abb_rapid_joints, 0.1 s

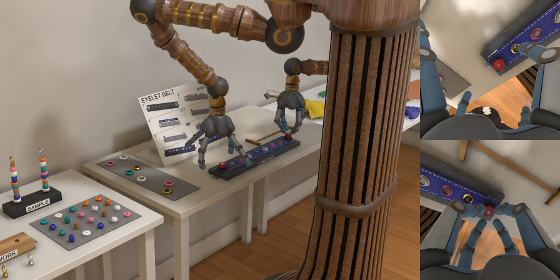R joints 103 59 -128 140 42 -93 163, 337 -327 73, 0 0 -100, -44 -90 0, 33, tips 0 -28 179, 25 3 179, -2 25 178, -26 1 178. L joints 25 102 -144 134 55 -45 -152, 394 147 83, 0 0 -100, -2 -100 0, 160, tips 0 92 179, 147 0 157, 0 -88 179, -146 0 157. Torso joints 480. Base. Camera -725 1727 942, 55 -75 -38, -81 -59 1
T_ROB_R: MoveAbsJ [103.0,58.7,-128.2,140.0,42.0,-93.4,162.9], vmax, fine, tool0;
T_ROB_R: g_MoveTo 32.5;
T_ROB_R: Set_thumb [0.0,-27.6,178.5];
T_ROB_R: Set_index [24.6,2.9,178.5];
T_ROB_R: Set_middle [-1.5,24.5,177.9];
T_ROB_R: Set_ring [-26.0,0.8,177.9];
T_ROB_L: MoveAbsJ [24.7,101.9,-144.1,134.5,54.5,-44.5,-152.4], vmax, fine, tool0;
T_ROB_L: g_MoveTo 160.3;
T_ROB_L: Set_thumb [0.0,91.5,179.0];
T_ROB_L: Set_index [146.5,-0.3,157.1];
T_ROB_L: Set_middle [-0.1,-88.4,178.6];
T_ROB_L: Set_ring [-145.8,0.1,157.5];
Set_torso [479.9];
Set_base [0.0,0.0,0.0];

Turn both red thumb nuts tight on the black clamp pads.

T_ROB_R: MoveAbsJ [101.4,65.7,-126.3,141.4,47.0,-89.1,157.6], vmax, fine, tool0;
T_ROB_R: g_MoveTo 41.2;
T_ROB_R: Set_thumb [0.0,-29.8,178.5];
T_ROB_R: Set_index [31.5,1.0,179.0];
T_ROB_R: Set_middle [-1.3,30.1,178.3];
T_ROB_R: Set_ring [-29.5,0.4,177.4];
T_ROB_L: MoveAbsJ [26.3,101.5,-143.7,134.6,54.2,-45.6,-149.6], vmax, fine, tool0;
T_ROB_L: g_MoveTo 142.9;
T_ROB_L: Set_thumb [0.0,84.5,178.9];
T_ROB_L: Set_index [145.6,-0.3,157.1];
T_ROB_L: Set_middle [-0.2,-75.4,178.6];
T_ROB_L: Set_ring [-146.3,0.1,157.0];
